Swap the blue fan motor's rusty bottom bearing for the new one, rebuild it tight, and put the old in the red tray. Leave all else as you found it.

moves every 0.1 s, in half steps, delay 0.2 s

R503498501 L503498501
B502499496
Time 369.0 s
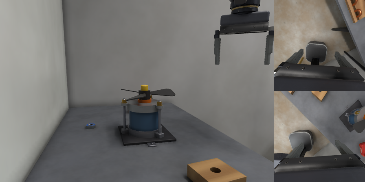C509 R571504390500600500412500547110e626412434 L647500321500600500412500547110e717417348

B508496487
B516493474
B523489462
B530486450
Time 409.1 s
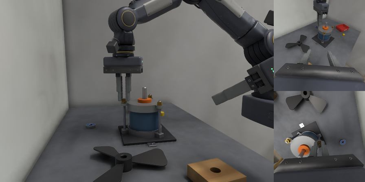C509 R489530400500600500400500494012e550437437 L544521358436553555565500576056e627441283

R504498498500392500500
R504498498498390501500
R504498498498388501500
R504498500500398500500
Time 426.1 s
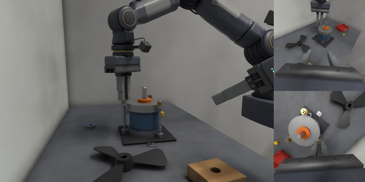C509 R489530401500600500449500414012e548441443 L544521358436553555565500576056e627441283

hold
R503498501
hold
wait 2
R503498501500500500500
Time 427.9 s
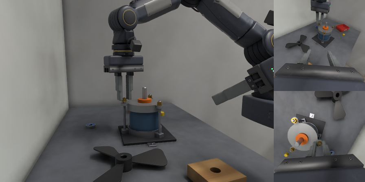C509 R489530400500600500406500466020e550438439 L544521358436553555565500576056e627441283

R503500501500600500500
R500500500500598500500
R500500500500600500500
R502500499500600500500
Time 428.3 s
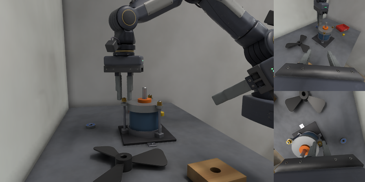C509 R489530400500600500408500538020e551436434 L544521358436553555565500576056e627441283

R503500501500590500500
R503498501500556500500
R503498501500520500500
hold
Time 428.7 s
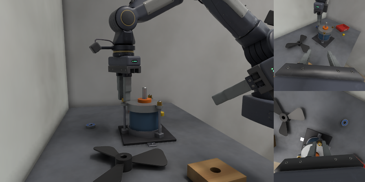C509 R489530400500600500447500585020e553435430 L544521358436553555565500576056e627441283

R503498501500500500500
hold
R502498499500500500480
R500498500500496500500
R502498499500490500500
R503500501500474500500
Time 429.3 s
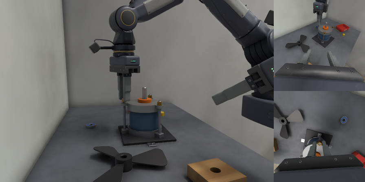C509 R489530400500600500448500586020e552435430 L544521358436553555565500576056e627441283

R504500500500456500500
R504500500500432500500
R504500500500414500500
R504500500500406500500
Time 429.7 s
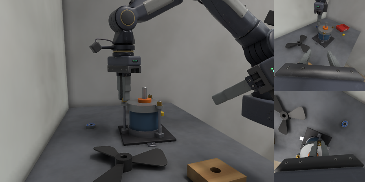C509 R489530400500600500429500570012e552435432 L544521358436553555565500576056e627441283

R504500500500404500500
R504500500500406500500
R504500500500404500500
R504500500500404500500
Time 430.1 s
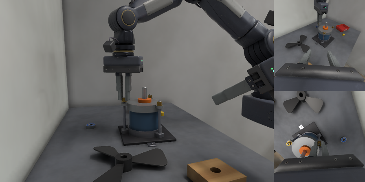C509 R489530400500600500400500508012e550437437 L544521358436553555565500576056e627441283

R504500500500404500500
R504500500499404498500
R504500500499412498500
R504498500500444500500
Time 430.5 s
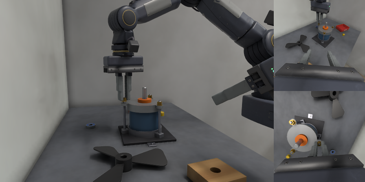C509 R489530400500600500420500440012e549439441 L544521358436553555565500576056e627441283

R504496500
R504494500
hold
hold
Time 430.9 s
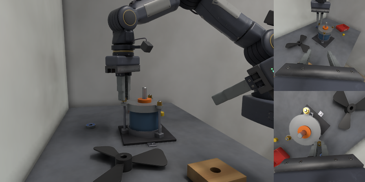C509 R489530400500600500444500417012e549440442 L544521358436553555565500576056e627441283

R503498501500500500500
hold
hold
hold
R502498499500500500500
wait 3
R503496501500504500510
R504496500500510500508
R504496500500526500500
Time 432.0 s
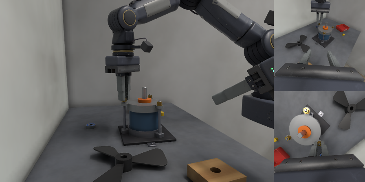C509 R489530400500600500444500417012e548440442 L544521358436553555565500576056e627441283

R502496499500546500500
R502498499500570500500
R502500499500588500500
R501500502500596500500
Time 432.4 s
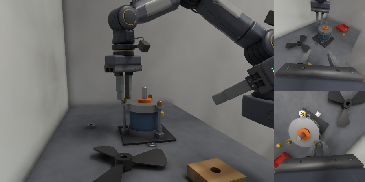C509 R489529400500600500424500435020e549439440 L544521358436553555565500576056e627441283

R501498502500598500500
R503498501500600500500
R502500499500600500500
R502500499500598500500
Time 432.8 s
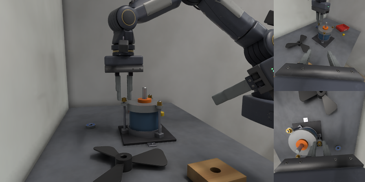C509 R489530400500600500400500502020e551437436 L544521358436553555565500576056e627441283

R502500499500598500500
R503500501500596500500
R503500501500592500500
R503498501500558500500
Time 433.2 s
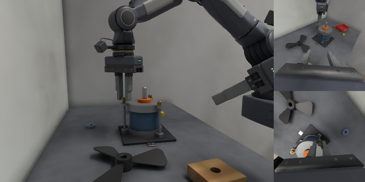C509 R489530400500600500428500569020e552435431 L544521358436553555565500576056e627441283

R503498501500518500500
hold
hold
R502498499501498502480
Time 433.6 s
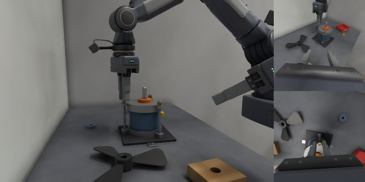C509 R489530400500600500456500590020e553434429 L544521358436553555565500576056e627441283

R502498499500492500500
R503498501500474500500
R501500502500454500500
R502500499500432500500
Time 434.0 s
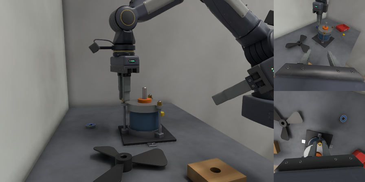C509 R489530401500600500448500585013e553435430 L544521358436553555565500576056e627441283

R502500499500414500500
R504500498500406500500
R504500498500406500500
R504500498500406500500
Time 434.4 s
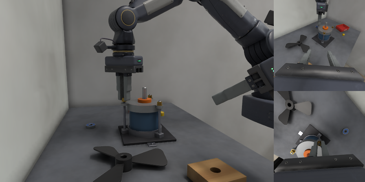C509 R489530401500600500409500541013e551436434 L544521358436553555565500576056e627441283

R504500498500406500500
R504500498500406500500
R504500498500406500500
R504500498500406500500
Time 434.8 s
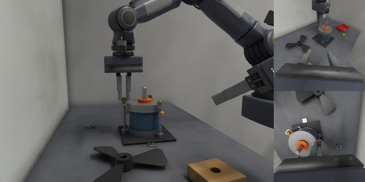C509 R489530401500600500404500471013e550438438 L544521358436553555565500576056e627441283

R504500498499414498500
R504498498499446498500
R504496498498480501500
hold
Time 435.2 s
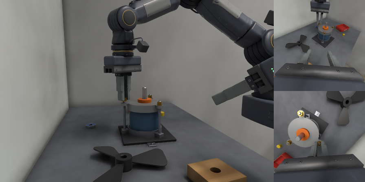C509 R489530401500600500436500423013e549440441 L544521358436553555565500576056e627441283

hold
R506472504499512498500
R512452512499526498500
R526446543500546500500
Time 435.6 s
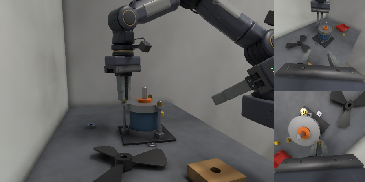C509 R489530401501600500435500424013e549439441 L544521357436553555565500576056e627441283

R543446581501566502500
R510492502500500500500 B500500500
hold
hold
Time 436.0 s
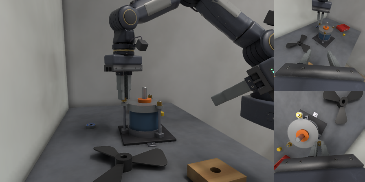C509 R489529400499600497427497432012e550437443 L544520357435553555565500576056e627440283

hold
hold
hold
R508494503
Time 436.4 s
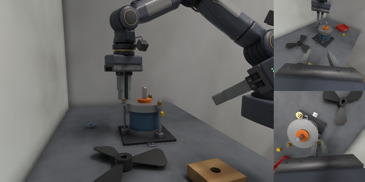C509 R489529400498600497427497432012e550438442 L544521357436553555565500576056e627440283

R505496502
hold
R503496501
R502498499
R502498499502502499510
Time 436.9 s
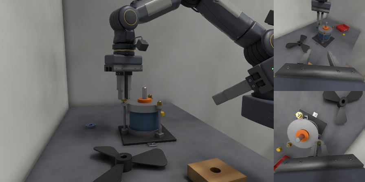C509 R489529400499600497427497432012e550438442 L544521357435553555565500576056e627441283

R502500499504504498509
R502502499507510497500
R502502499505528496500
R501500502501550497500
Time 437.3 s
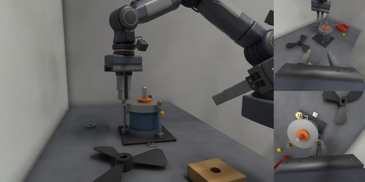C509 R489529400499600498425498434016e549439440 L544521357435553555565500576056e627441283

R503498501500578500500
R503498501500600500500
R502498499500610500500
R502498499502610499500
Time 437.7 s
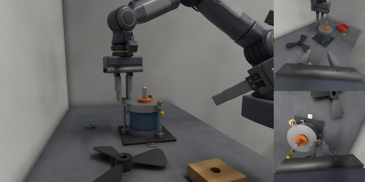C509 R489530400500600500403500474021e550437437 L544521357435553555565500576056e627441283

R502496499502610499500
R503498501500610500500
R501498502500608500500
R501498502500610500500
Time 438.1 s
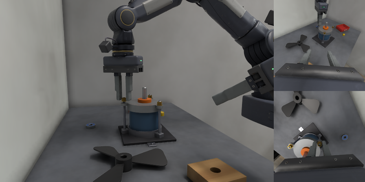C509 R489530400501600500416501554021e552435432 L544521357435553555565500576056e627441283

R502498499500610500500
R503498501500608500500
R503498501500608500500
R503498501500612500500
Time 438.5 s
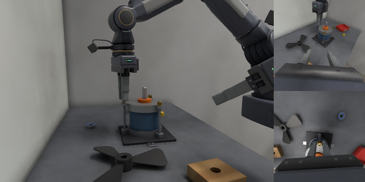C509 R489530400500600499483501599021e553434426 L544521357435553555565500576056e627441283

R502498499500612500500
R502498499500600500500
R503498501501556502500
R503500501500520500500
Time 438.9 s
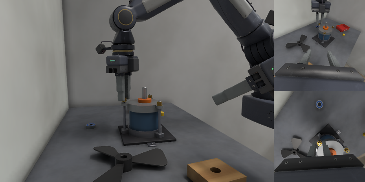C509 R489530400500600499561500579021e555433420 L544521357435553555565500576056e627441283

hold
hold
R501498502501496502480
R502498504501490502500
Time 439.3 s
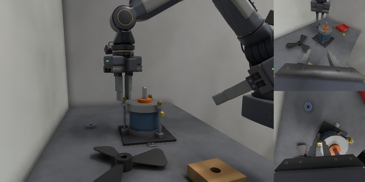C509 R489530400500600499574500567021e555433419 L544521357435553555565500576056e627441283

R503498503500474500500
R503498501500454500500
R502498499500428500500
R502498499500408500500
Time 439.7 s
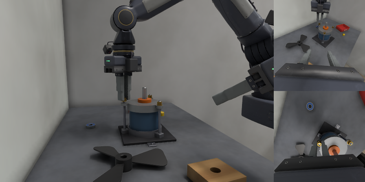C509 R489530401500600500564501577012e555433421 L544521357435553555565500576056e627441283

R503498501500400500500
R503498501500396500500
R503498501500394500500
R500498500500396500500
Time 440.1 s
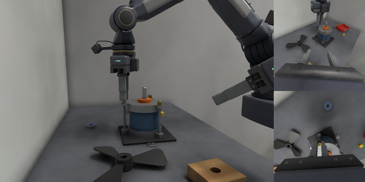C509 R489530400500600500500500600012e554434427 L544521357435553555565500576056e627441283

R500498500500396500500
R503498501500396500500
R503498501500398500500
R502498499500398500500
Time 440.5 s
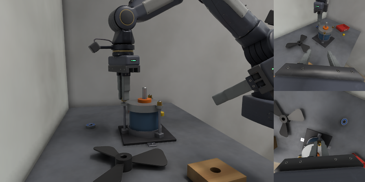C509 R489530400500600500428500570012e552435432 L544521357435553555565500576056e627441283

R502498499500398500500
R503498501498398501500
R503498501498398501500
R503498501501398502500
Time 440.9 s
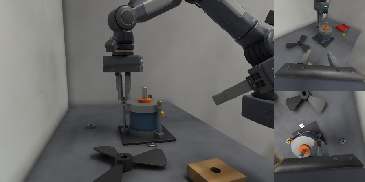C509 R489530400501600500400501499012e550437437 L544521357435553555565500576056e627441283

R502500499501398502500
R502500499500396500500
R503498501500398500500
R503496501500402500500
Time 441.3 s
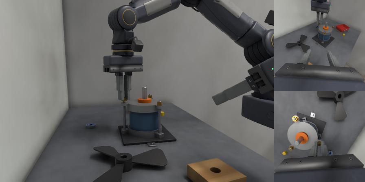C509 R489530400500600500429500429012e549439441 L544521357435553555565500576056e627441283

R503494501500442500500
R500492500500480500500
hold
R503496501500500500500
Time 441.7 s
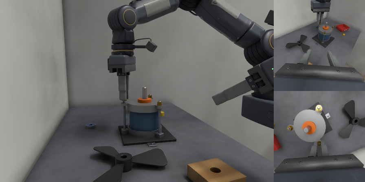C509 R489529401500600500478500402012e548441443 L544521357435553555565500576056e627441283

hold
hold
R504478505500514500500
R510460517500530500500
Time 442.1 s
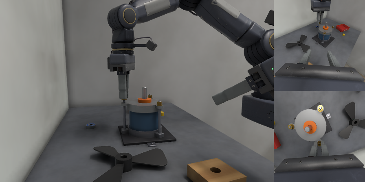C509 R489529401500600500478500402012e548441443 L544521357435553555565500576056e627441283

R527468549500556500500
R540488580500578500500
R544498594500590500500
R547498595500592500500
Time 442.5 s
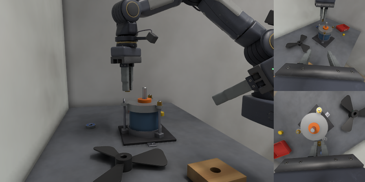C509 R494523411500600500442500419012e555433448 L544521357435553555565500576056e627441283

R546498593500590500500
R547500595500592500500
R545504590499588498500
R543512586499590498500
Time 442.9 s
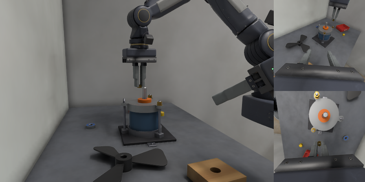C509 R504523431500600500403500475012e567425455 L544521357435553555565500576056e627441283

R534528566502590499500
R523548547502590499500
R513570525500588500500
R508586512500588500500
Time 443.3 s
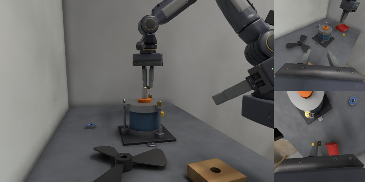C509 R511530447500600500410501543012e571423457 L544521357435553555565500576056e627441283

R504592505500586500500
R503588501501580502500
R502566499501562502500
R502544499500542500500
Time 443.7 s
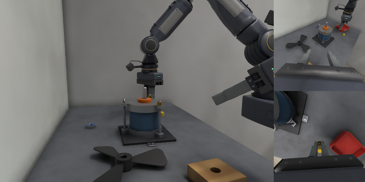C509 R511550448500600499454501589012e560430454 L544521357435553555565500576056e627441283

R503526501500526500500
R502516499500516500500
hold
hold
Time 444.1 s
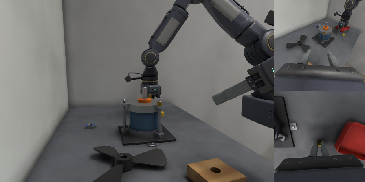C509 R511557448500600500476500597012e556434451 L544521357435553555565500576056e627441283

hold
R503498501500500500512
hold
hold
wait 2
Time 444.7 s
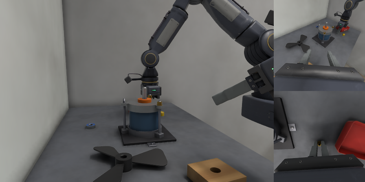C509 R511557448500600500476500597012e555434451 L544521357435553555565500576056e627441283

hold
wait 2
R502472499500508500500
R502442499500520500500
R502418499501536502500
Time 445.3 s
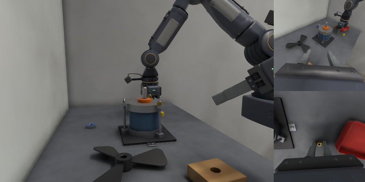C509 R512557448500600500477501597024e557432451 L544521357435553555565500576056e627441283

R502404499501550502500
R502398499500556500500
R500396496499558498500
R503400481499562498500
